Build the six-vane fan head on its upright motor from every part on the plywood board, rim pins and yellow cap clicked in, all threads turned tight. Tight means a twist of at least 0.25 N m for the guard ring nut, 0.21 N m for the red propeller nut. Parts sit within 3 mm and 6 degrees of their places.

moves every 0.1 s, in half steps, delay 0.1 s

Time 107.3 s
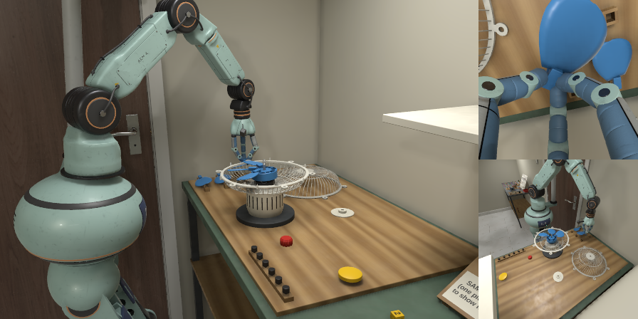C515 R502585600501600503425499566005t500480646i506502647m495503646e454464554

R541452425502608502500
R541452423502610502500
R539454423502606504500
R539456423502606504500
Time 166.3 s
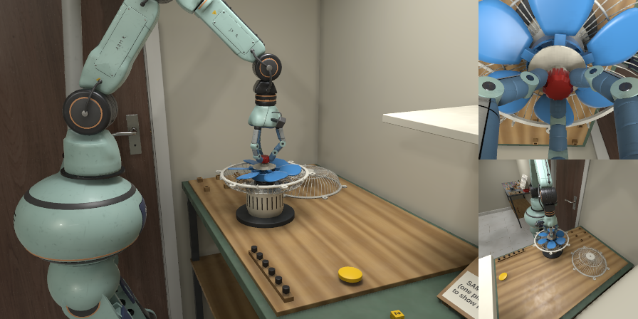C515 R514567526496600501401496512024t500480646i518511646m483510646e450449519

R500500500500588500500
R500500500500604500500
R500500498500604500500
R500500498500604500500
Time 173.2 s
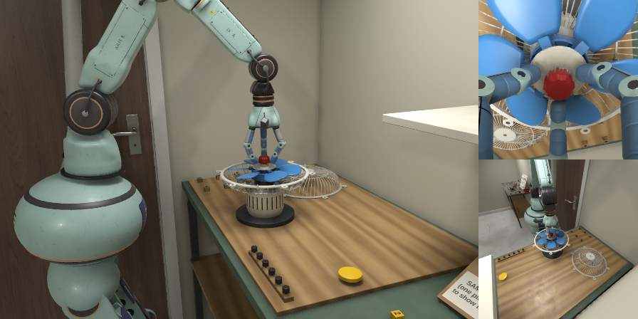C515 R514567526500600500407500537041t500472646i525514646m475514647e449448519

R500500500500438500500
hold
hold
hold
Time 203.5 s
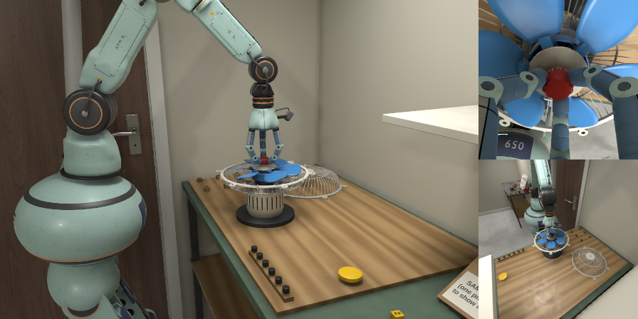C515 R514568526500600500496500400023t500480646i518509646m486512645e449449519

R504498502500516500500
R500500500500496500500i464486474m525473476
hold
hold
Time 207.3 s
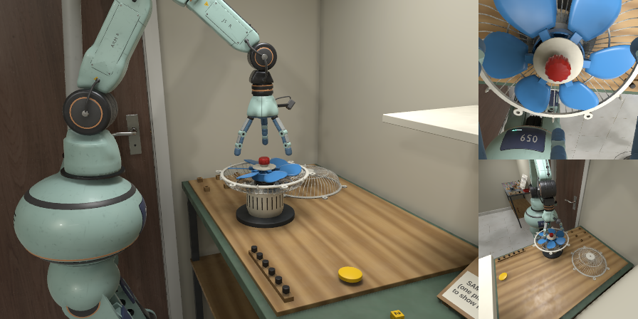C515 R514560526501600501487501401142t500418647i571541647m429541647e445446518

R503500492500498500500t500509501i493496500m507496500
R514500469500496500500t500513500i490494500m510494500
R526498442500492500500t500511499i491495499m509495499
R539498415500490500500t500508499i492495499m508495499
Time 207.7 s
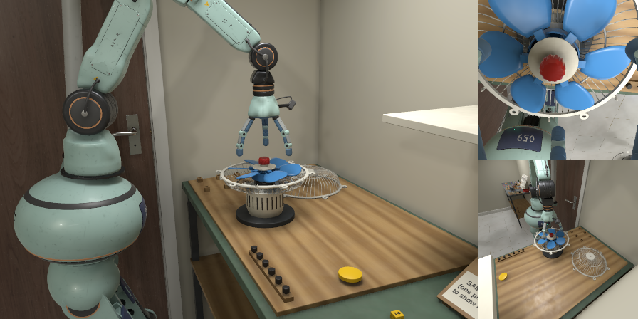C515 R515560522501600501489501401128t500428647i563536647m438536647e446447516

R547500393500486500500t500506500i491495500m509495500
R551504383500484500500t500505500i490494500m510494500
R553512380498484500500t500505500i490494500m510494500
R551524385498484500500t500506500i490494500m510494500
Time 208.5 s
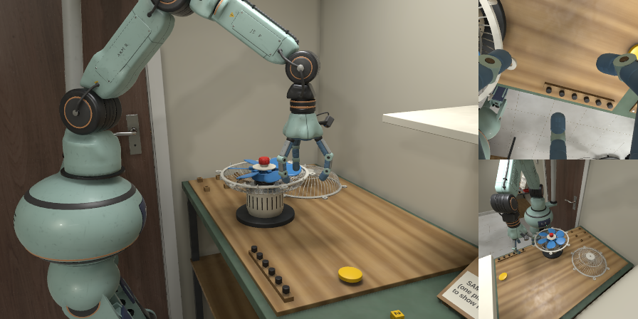C515 R537568474500600500512500401082t500445647i540523646m460523646e467465494

R540574405500486500500t500509500i495497494m505497494
R540580409500486498500t500511494i497499496m503499496
R540584409498484498500t500510494i499500499m501500499
R539584413498484498500t500509500i490494496m510494496
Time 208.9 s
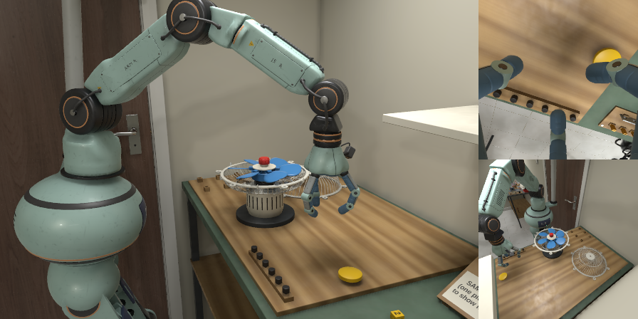C515 R546585453500600501523501403062t500458644i532519639m468519639e477485482

R535578424498486498500t500501499i500500499m500500499
R525566446498492498500t500505497i495497498m505497498
R516550469498494498500t500513493i489493495m512493495
R507524488t500500497i504502501m496502501
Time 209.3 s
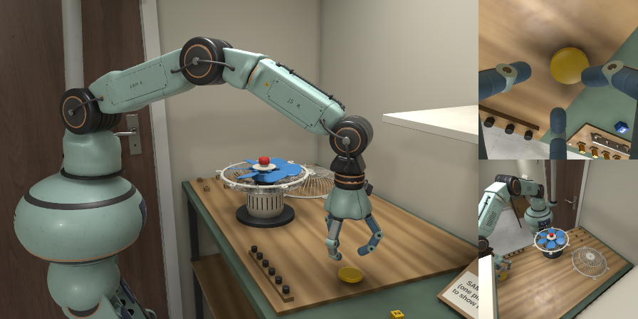C515 R552600438500600500531500405050t500465641i527516637m473516637e482504474

hold
R500500500
hold
R502506500
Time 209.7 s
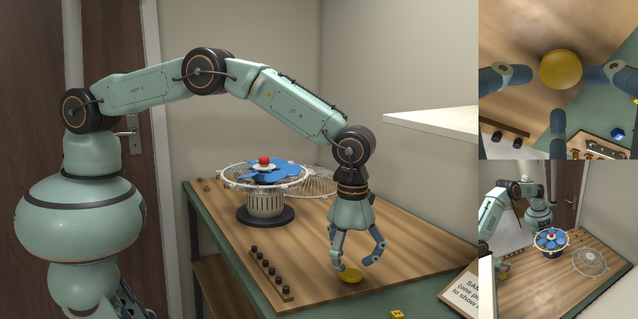C515 R553602437500600500533500405056t500464639i531518638m469518638e482504473

R504522502
R506538504
R504542502
R502534500
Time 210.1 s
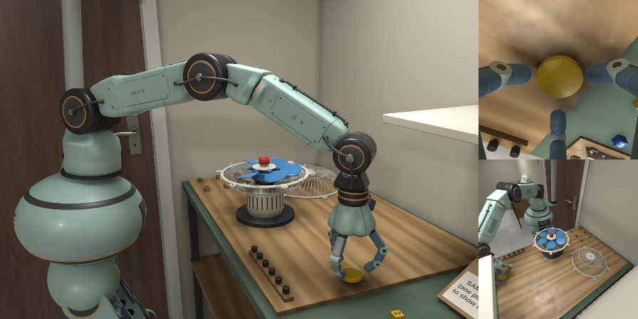C515 R554607438500600500532500405058t500463639i532518638m468518638e483510473

R500518500
hold
hold
Rt500503498i495497495m505498495
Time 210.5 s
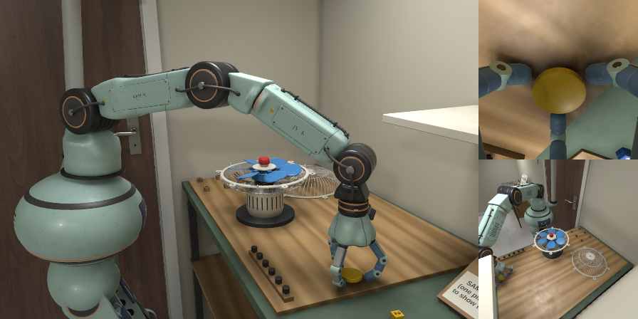C515 R554611438500600500533500405058t500463638i532518638m468518638e484511473

Rt500506494
Rm504498496
Rt500502496i496498498m504498498
Rt500499501m503498499
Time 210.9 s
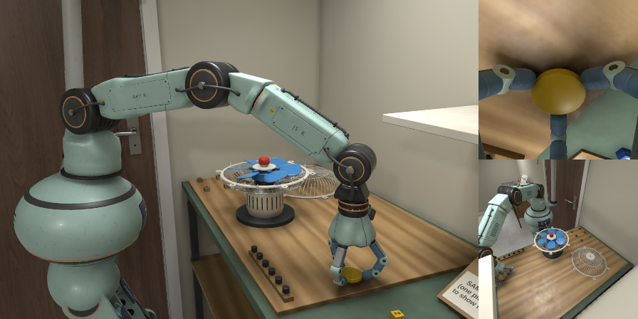C515 R554611438500600500533500405047t500469633i527516633m473516633e484511473

Rt500500503i495497498m505497498
Rt500509500i487492493m513492493
Rt500517495i479488487m521488487
R500494504t500517493i479489487m521488487
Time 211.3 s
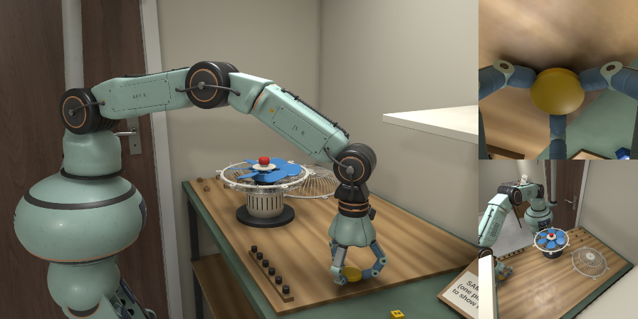C515 R554611438500600500533500405043t500469636i525514632m475514632e484511473

R503474510t500516492
R506458530m520489488
R512454567
R518456601500498500500m520490488
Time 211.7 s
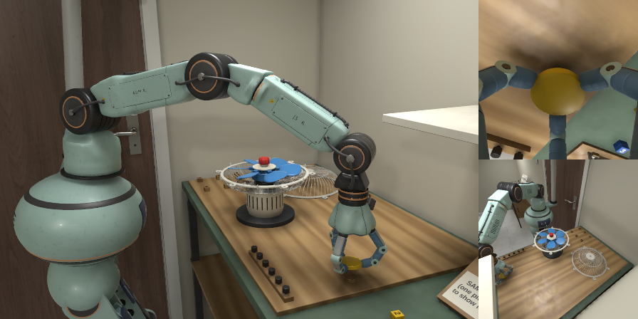C515 R555604445501600500532499405042t500470635i525514632m475514632e484504477

R519458619
R520460621
R522458623502500500500
R522458621
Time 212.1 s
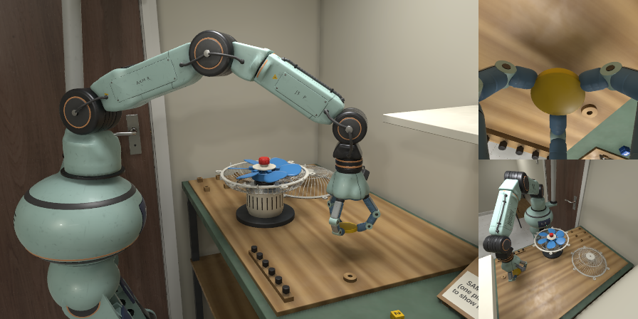C515 R560594471501600500533499406042t500470635i525514632m475514632e485493492

R520458621502498500500
R518462621
R516464623
R512470626
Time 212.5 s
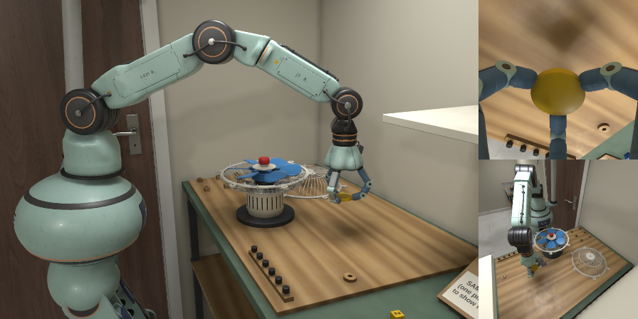C515 R563586498501600500534500406042t500470635i525514632m475514632e484488505

R508476626
R502484628500498500500
R496492630
R492498627
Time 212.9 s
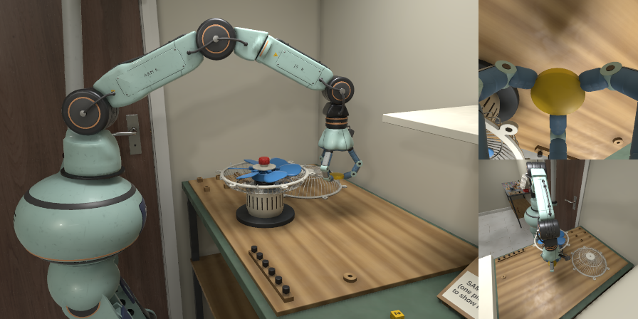C515 R564582526501600500535499406042t500470635i525514632m475514632e484487519

R486502627
R482508629502498500500
R482510625
R480512628
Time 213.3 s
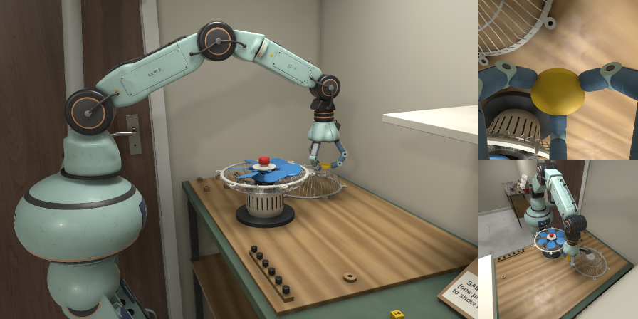C515 R560583553501600500536500407042t500470635i525514632m475514632e482488533

R480512628t500516491i480489488m520490489
R480514624
R481520617502498500500
R484530601
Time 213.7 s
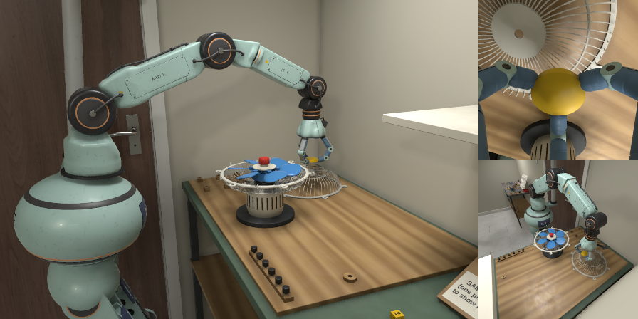C515 R556587581501600501536500407042t500470635i525514632m475514632e481496547

R492544561
R496546526
R498528506
hold
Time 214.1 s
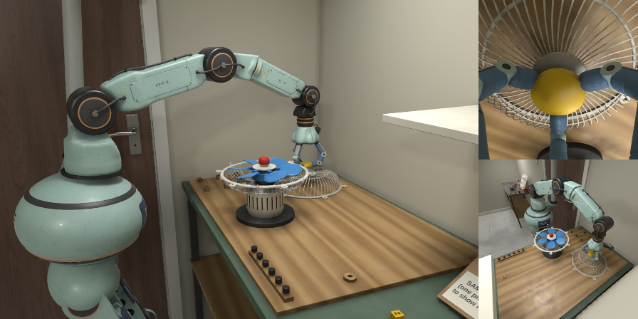C515 R554595589501600501536501407042t500470635i525514632m475514632e481503551

hold
hold
R502510500502500502500
R502518500504500504500
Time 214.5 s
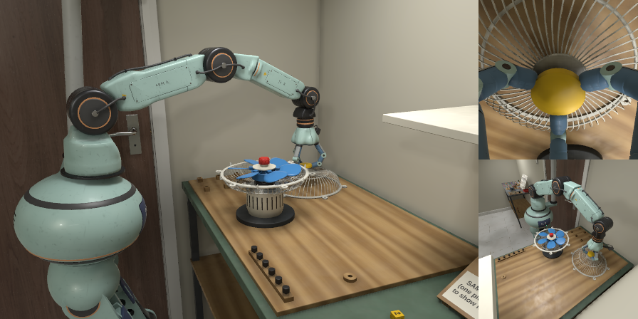C515 R554595589501600502536501407042t500470635i525514632m475514632e481504551

R502520498
R502518500502500502500
R500512500
hold
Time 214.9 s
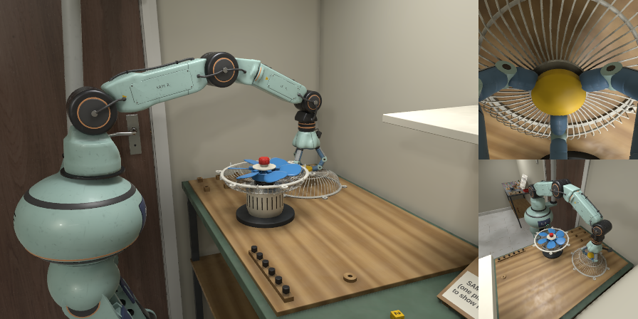C515 R555598589499600504536504407042t500471634i525515632m475515632e482507551

hold
R500498500i480490489m520490489
R500490500
R500490500
hold
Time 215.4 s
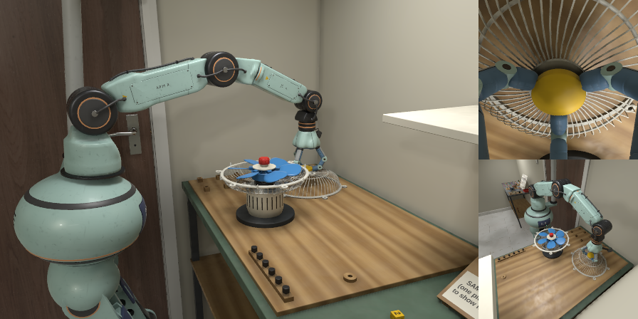C515 R555597589499600504536504407042t500471634i525515632m475515632e482506551

R500498500
hold
R500500500498500500500
R500504500494500500500
R498508502492498499500
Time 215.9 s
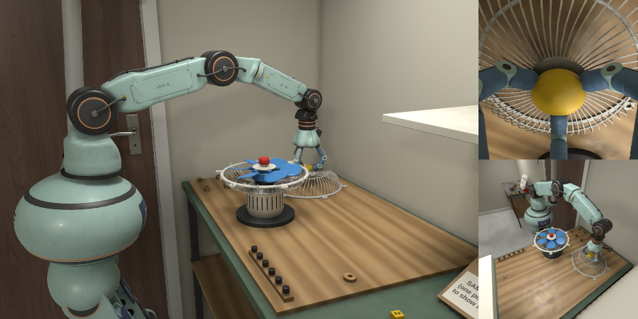C515 R555597589499600502536503407042t500471634i525515632m475515632e482507551

R498512502
R500514500498500498500
R500512498
hold
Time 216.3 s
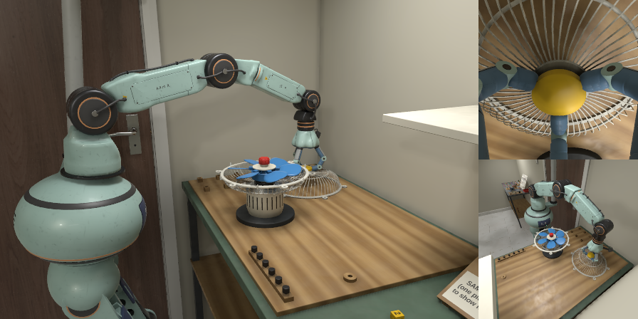C515 R554598590500600500537500407042t500471633i525516632m475515632e482507552

Rt500514494i479488488m520490489
hold
hold
R500498498
R500490498
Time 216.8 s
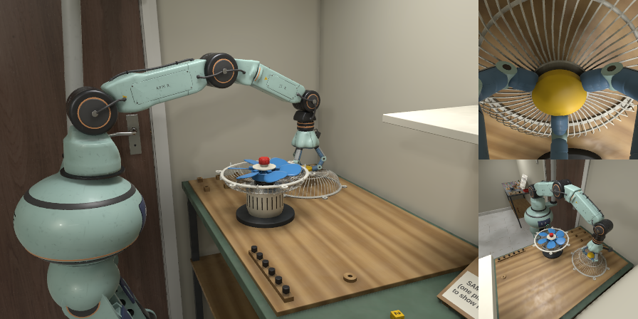C515 R554598589500600500537500407042t500471633i525515632m476516632e482507552

R500490498
R500494498498500500500
hold
hold
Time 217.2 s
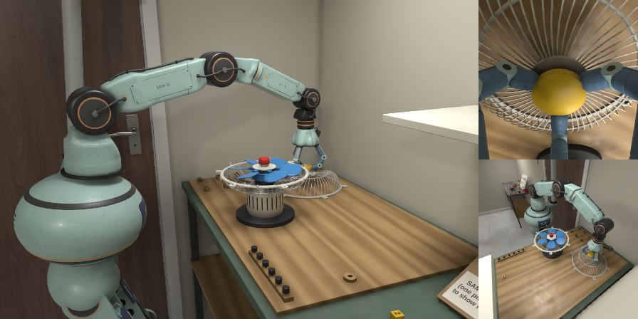C515 R554596589500600499537499407042t500471634i526515632m476515632e482507552

R500506500
R500512500
R502514500
R502512500
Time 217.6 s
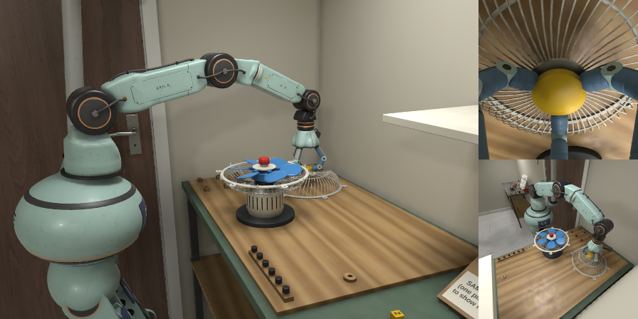C515 R554598589500600499537499407042t500471633i526515632m476516632e482508552

R500512498i478490488m520490489
hold
hold
R500500498
R500490498
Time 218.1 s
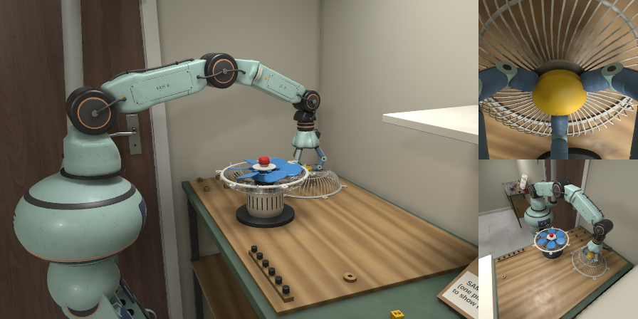C515 R554598589500600499537499407042t500472633i525516632m475516632e482507552

R502488498
hold
R500500500
hold
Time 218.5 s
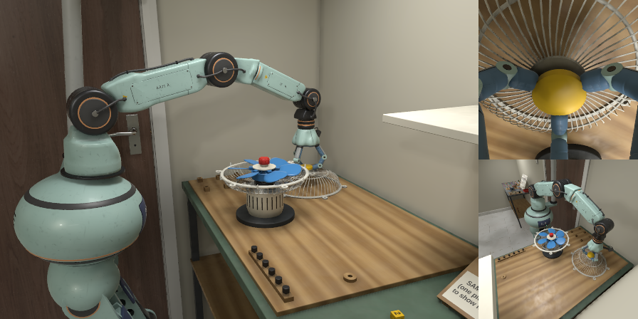C515 R555596589500600499537499407042t500471634i525516632m475516632e482507552

hold
hold
R498506502500500502500
R498512504502500504500
R500514502
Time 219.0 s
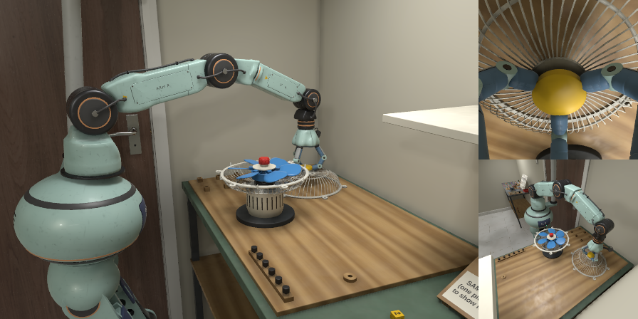C515 R554598589498600499537500407042t500471633i525516632m475516632e482509552

R500512500
hold
hold
R500500500
